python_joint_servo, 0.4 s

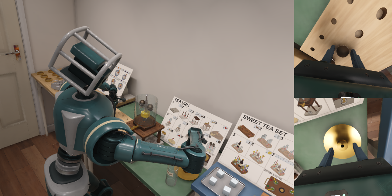R joints 80 35 -99 81 84 -74 35, 524 -193 56, 1 0 -100, 21 -98 0, 60. L joints 89 84 -116 98 -94 64 -33, 361 487 39, 0 0 -100, -74 -67 0, 50. Torso joints 357. Base. Camera -192 -808 907, 49 74 -45, 85 -52 7
right.servo_j([1.405, 0.610, -1.725, 1.409, 1.465, -1.299, 0.616])
right.gripper.move(0.060)
left.servo_j([1.555, 1.474, -2.024, 1.714, -1.645, 1.111, -0.574])
left.gripper.move(0.050)
torso.move(0.357)
base.move(0.000, 0.000, 0.000)

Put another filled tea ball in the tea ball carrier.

left.servo_j([1.557, 1.476, -2.023, 1.719, -1.650, 1.111, -0.571])
left.gripper.move(0.047)
